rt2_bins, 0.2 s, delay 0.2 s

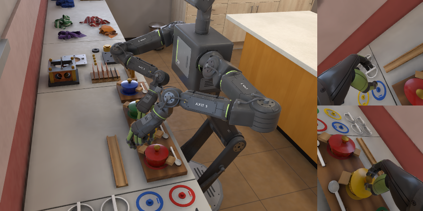R 283 62 106, -1 0 -100, 88 48 -1, 20, tips 16 30 124, 24 65 125, 6 64 125, -10 43 56, -22 41 51. L 385 337 228, -1 0 -100, -100 1 1, 42, tips 15 -18 124, 24 -75 125, 6 -76 125, -10 -40 66, -21 -39 60. Base. Camera 599 1097 936, -28 -78 -56, -95 31 4

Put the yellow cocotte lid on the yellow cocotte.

0 128 128 128 128 128 128 188 127 111 132 130 138 130 128 136 130 128 128 128 128 128 128 128 128 128 128 128 128 142 128 128 128 128 128 128 128 128 128 128 128 128 128 128 128 128 128 128
